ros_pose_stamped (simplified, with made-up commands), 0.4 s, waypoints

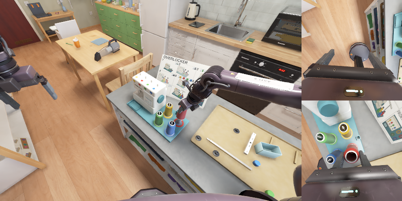R 537 -236 172, 25 11 -96, 42 -91 0, 46. L 466 384 397, -4 0 -100, 29 -96 -1, 110. Base. Head -6 48. Camera 134 -7 728, 66 -6 -75, -10 -100 0
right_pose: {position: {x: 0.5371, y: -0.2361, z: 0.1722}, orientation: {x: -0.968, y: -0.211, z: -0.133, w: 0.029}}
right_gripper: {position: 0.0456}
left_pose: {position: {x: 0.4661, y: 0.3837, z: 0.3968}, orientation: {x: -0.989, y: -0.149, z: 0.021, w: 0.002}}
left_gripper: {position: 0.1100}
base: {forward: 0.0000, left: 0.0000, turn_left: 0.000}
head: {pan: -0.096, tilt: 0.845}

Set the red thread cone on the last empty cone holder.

right_pose: {position: {x: 0.5371, y: -0.2359, z: 0.1240}, orientation: {x: -0.968, y: -0.211, z: -0.135, w: 0.029}}
right_gripper: {position: 0.0357}
left_pose: {position: {x: 0.4660, y: 0.3838, z: 0.3968}, orientation: {x: -0.989, y: -0.149, z: 0.021, w: 0.002}}
